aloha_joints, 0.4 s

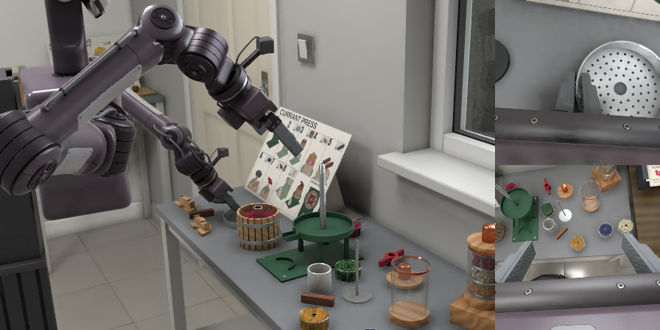R joints 69 124 -22 136 -70 35 -56, 351 -359 435, 63 14 -77, 14 -99 -7, 110. L joints 86 76 -124 117 -21 -41 -62, 483 336 27, 60 11 -79, 17 -98 0, 7. Torso joints 691. Base. Camera -62 -1411 769, 30 90 -32, 94 -34 -5
[1.495, 1.326, -2.165, 2.036, -0.363, -0.712, -1.080, 0.06, 1.207, 2.164, -0.378, 2.372, -1.229, 0.616, -0.978, 1.00, 0.691, 0.000, 0.000, 0.000]

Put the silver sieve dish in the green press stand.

[1.503, 1.336, -2.158, 2.047, -0.379, -0.714, -1.077, 0.00, 1.209, 2.165, -0.379, 2.372, -1.229, 0.616, -0.978, 1.00, 0.691, 0.000, 0.000, 0.000]
